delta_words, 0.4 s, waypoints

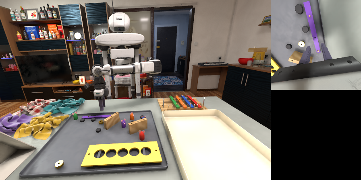R -214 332 672, 0 100 -1, -3 1 100, 35. Base. Camera 411, -1 33 95, 100 4 0

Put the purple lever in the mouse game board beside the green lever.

R down 61 tipaway 0
